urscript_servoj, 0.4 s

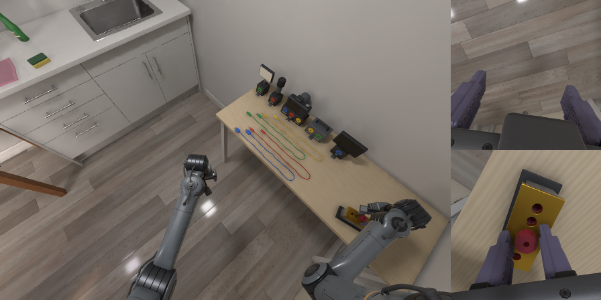R joints -3 -3 68 103 10 -99 28, 153 -595 85, -1 0 -100, 96 -27 -1, 33. L joints 12 -6 -29 82 11 -96 18, 462 35 85, 0 0 -100, 0 -100 0, 94. Torso joints 626. Base. Camera 220 -13 878, 42 -9 -90, -22 -98 0
servoj([-0.0601, -0.0579, 1.1871, 1.8010, 0.1722, -1.7264, 0.4842]) # right
rq_move(165) # right
servoj([0.2175, -0.0976, -0.4986, 1.4379, 0.1854, -1.6768, 0.3225]) # left
rq_move(0) # left
set_torso([0.626])
set_base([0.000, 0.000, 0.0000])

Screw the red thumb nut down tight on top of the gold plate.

servoj([-0.0010, -0.0790, 1.3097, 1.8024, -0.1812, -1.7218, -0.1707]) # right
set_base([0.000, 0.000, 0.0003])
